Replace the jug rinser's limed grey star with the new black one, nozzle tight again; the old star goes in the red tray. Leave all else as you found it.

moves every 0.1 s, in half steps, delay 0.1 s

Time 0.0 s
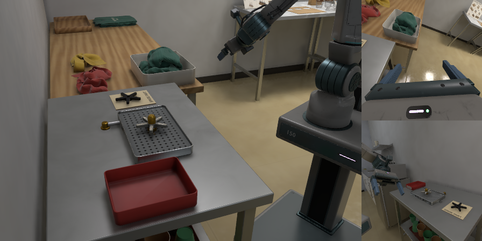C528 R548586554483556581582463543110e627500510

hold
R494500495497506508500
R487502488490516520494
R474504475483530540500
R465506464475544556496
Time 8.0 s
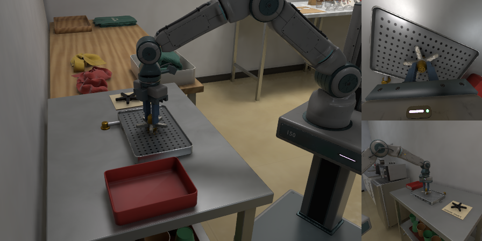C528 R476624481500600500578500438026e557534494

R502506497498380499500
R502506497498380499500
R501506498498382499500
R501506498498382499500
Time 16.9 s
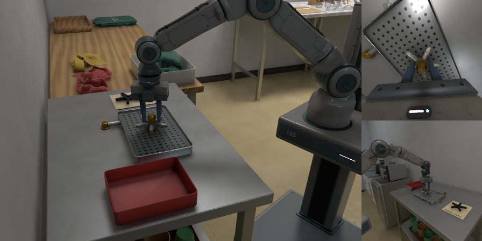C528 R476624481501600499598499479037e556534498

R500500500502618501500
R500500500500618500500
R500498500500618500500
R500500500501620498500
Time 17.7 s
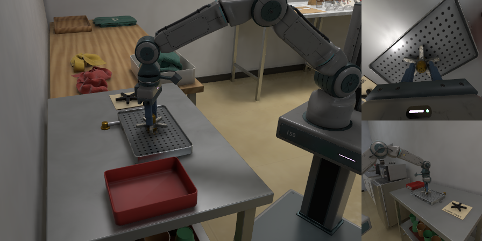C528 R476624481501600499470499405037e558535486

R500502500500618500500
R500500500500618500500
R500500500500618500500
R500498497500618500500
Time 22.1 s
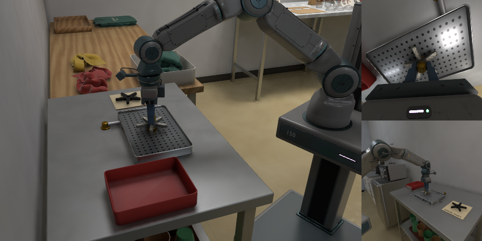C528 R475623482500600500498500600026e553537511

R501498498500592500500
R501498498500618500500
R500500500500620500500
R500500503501618498500
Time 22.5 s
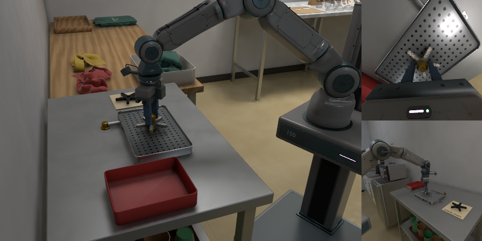C528 R476623481500600499556501583037e555535506

R502502501501618498500
R500502500500618500500
R500500500500618500500
R500498500500618500500
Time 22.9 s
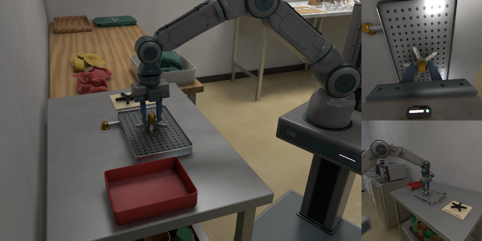C528 R476623481500600499597500524037e556535502

R500500500503620500500
R500500500503620500500
R500500500501618498500
R499500502500618500500
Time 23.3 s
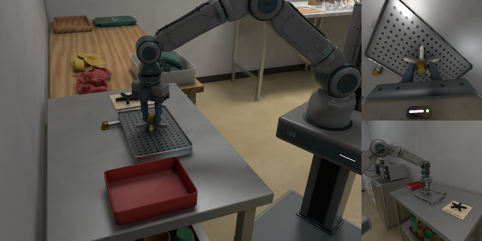C528 R476623481500600500583500444037e557534495

R500500500500618500500
R500500500502618501500
R502500501500618500500
R500500500500620500500
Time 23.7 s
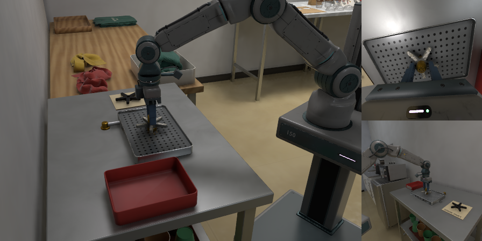C528 R476623481500600499514499401037e557534489

R500500500500620500500
R500500500501618498500
R502500501501618498500
R500500500500618500500
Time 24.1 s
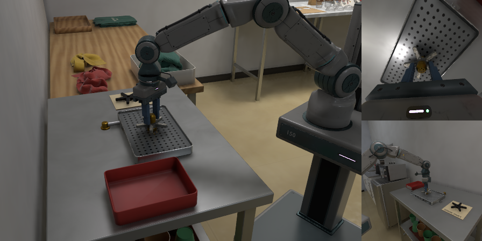C528 R476623481501600499428500430037e558536482

R501500498502618501500
R500500500502618501500
R500500500500618500500
R500500500500620500500
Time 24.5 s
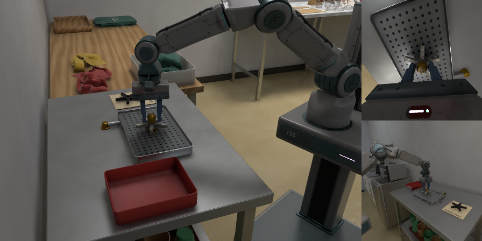C528 R476624481500600499400500496037e559537477

R500500500500620500500
R498500499500618500500
R500500500500610500500
R500500500500568500500
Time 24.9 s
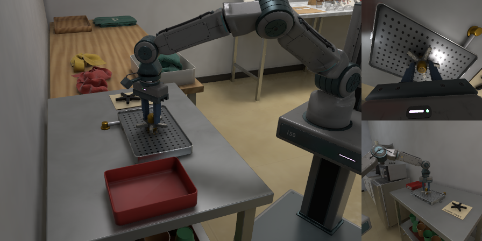C528 R476624481500600499430501572037e559540471

R502500501502516501478
R502500501500454500500
R500500500500408500500
R501500498500384500500
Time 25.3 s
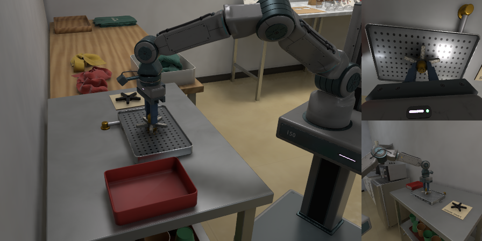C528 R476624481500600499437501578026e559540471

R500500500500380500500
R500500500500380500500
R500500500500382500500
R500500500500382500500
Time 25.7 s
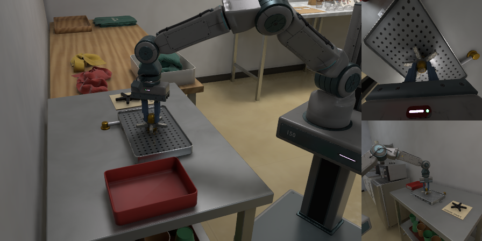C528 R476624481500600499401500515026e559538476

R501500498500382500500
R501500498500380500500
R501500498500380500500
R501500498498382499500
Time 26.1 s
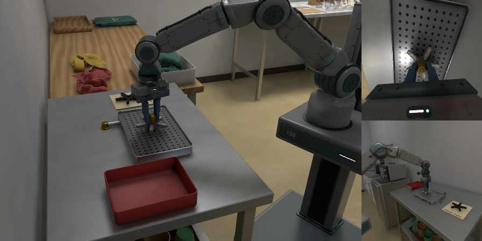C528 R476623481500600500429500429026e558535484

R501500498498382499500
R500500500500382500500
R501500498498382499500
R501500498498382499500
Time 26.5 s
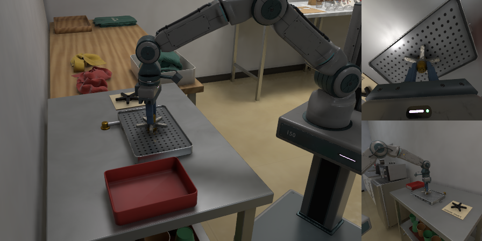C528 R476623481500600500494500400026e558534488

R501500498500380500500
R501500498498380499500
R501500498498382499500
R501500498498382499500
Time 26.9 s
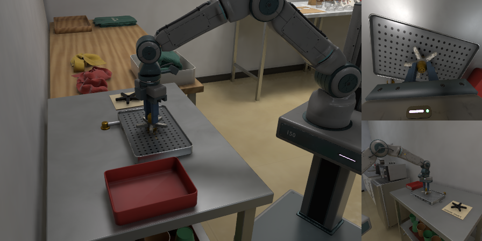C528 R476623481500600500578500437026e557534496

R501500498498382499500
R501498498498380499500
R501498498498380499500
R501498498498382499500
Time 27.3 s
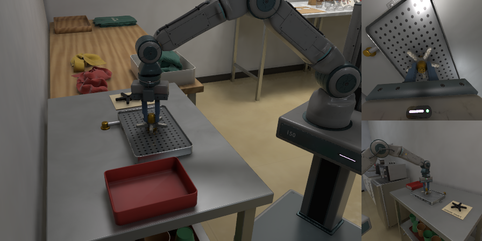C528 R476623481500600500600500505026e556534500

R501498498498382499500
R501498498498382499500
R501498498498380499500
R501498498498380499500
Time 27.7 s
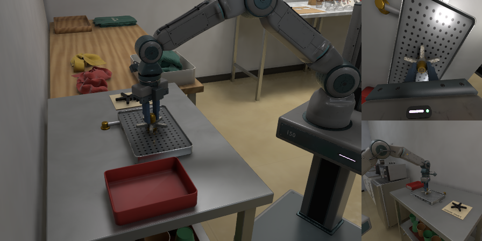C528 R476623481500600500564500577026e555535506

R501498498498388499500
R501498498498428499500
hold
hold
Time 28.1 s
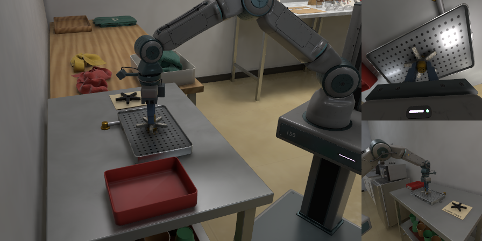C528 R475623482500600500495500600026e554537512

hold
R500500500500500500500
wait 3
R501500498498546499511
R501498498500594497500
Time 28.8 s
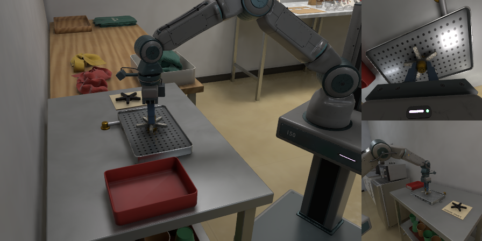C528 R476623481500600500496500600028e554537512

R501498498501618498500
R500500500503618500500
R499500502502618501500
R499500502500618500500
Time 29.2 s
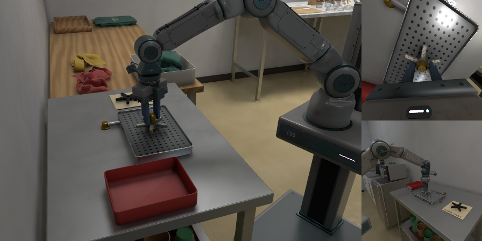C528 R476623481500600500570500572037e555536506

R502500501500620500500
R500500500501620498500
R500500500503618500500
R500500500503618500500
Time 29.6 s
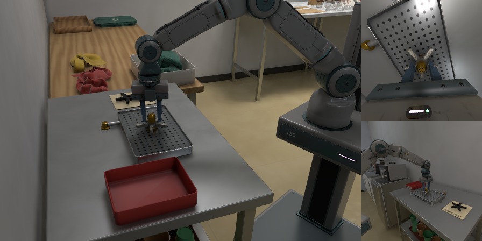C528 R476623481501600499600499496037e556534500

R500500500502618501500
R500498500500618500500
R500500500500618500500
R500500500500610500500
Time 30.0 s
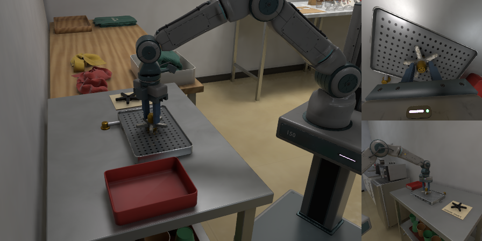C528 R476623481500600499564499423037e557534494

R500500500500570500500
R500500500500518500478
R502500501500460500500
R501500498500420500500
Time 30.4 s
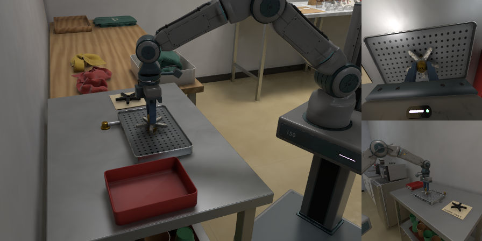C528 R476623481500600499538499408026e557534491

R500500500500400500500
R500500500500396500500
R500500500500396500500
R500500500498396499500
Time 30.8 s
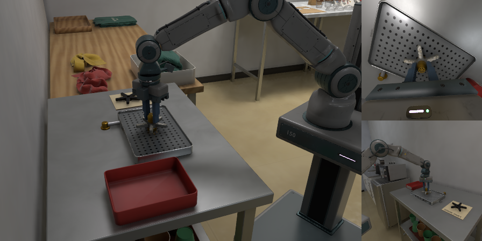C528 R476623481500600500585500447026e557534495

R500500500498396499500
R501500498498396499500
R501500498498398499500
R501500498498398499500
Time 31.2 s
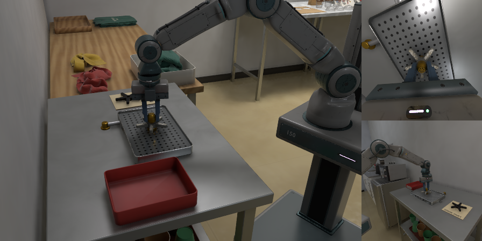C528 R476623481500600500597500526026e556535502

R501500498498398499500
R501500498498396499500
R501498498498396499500
R500498500497400500500
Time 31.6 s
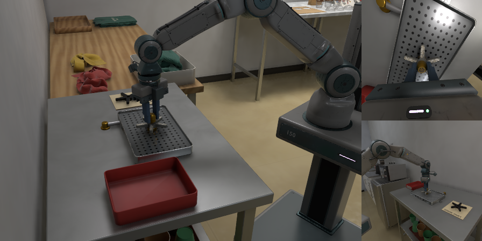C528 R476622481500600500562500578026e555535505

R500498500497416500500
R500500500500434500500
R501500498500444500500
R501500498500450500500
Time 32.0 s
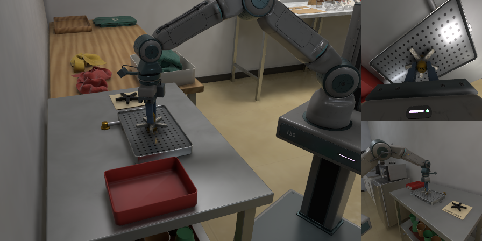C528 R475622481500600500511500599026e554537510

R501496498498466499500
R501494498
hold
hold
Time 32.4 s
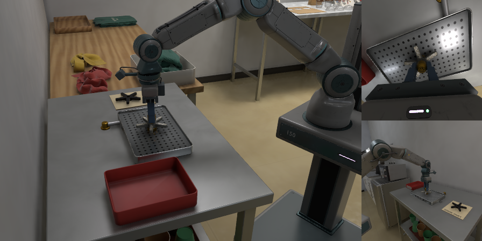C528 R476622481501600499491501600026e554537512

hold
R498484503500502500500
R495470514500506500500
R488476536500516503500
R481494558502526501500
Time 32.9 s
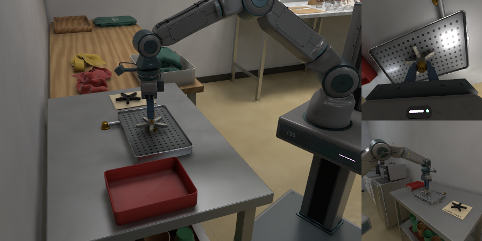C528 R475618483501600499494501600026e554537512

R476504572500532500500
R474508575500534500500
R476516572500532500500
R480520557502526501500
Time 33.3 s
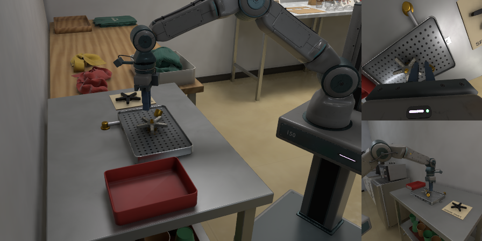C528 R469619499500600499519501598015e553540517

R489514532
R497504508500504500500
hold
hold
